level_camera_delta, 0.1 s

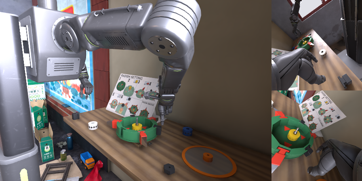R 121 277 669, 3 100 -2, 10 1 99, 33, tips 13 8 104, 12 70 105, 6 36 62, -8 34 55, -18 33 48. L -320 261 980, -11 99 -12, -72 0 69, 30, tips 13 -10 105, 13 -68 105, 5 -37 63, -8 -34 56, -18 -33 50. Base. Camera 407, 0 21 98, 100 -2 0

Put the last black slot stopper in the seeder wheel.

R509479453501477502501t500500500i500500500m500500499r500500501l501500501 L460543491498503503501t500500500i500500500m500500500r500500500l500501499 B500500500
